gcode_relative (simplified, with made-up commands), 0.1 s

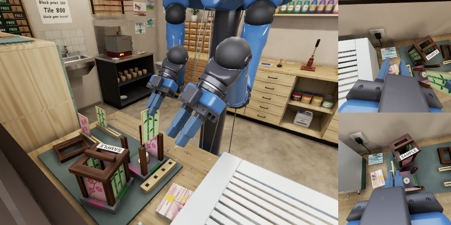R 595 56 296, 69 0 -72, 0 -100 0, 6. L 702 244 339, 60 -23 -76, -36 -93 1, 28. Base. Camera 979 434 590, -69 -53 -49, -61 79 0

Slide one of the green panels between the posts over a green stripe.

T1 G91 G1 X-1.1 Y-0.3 Z-2.9 A0.0 B0.0 C0.0 S0.3
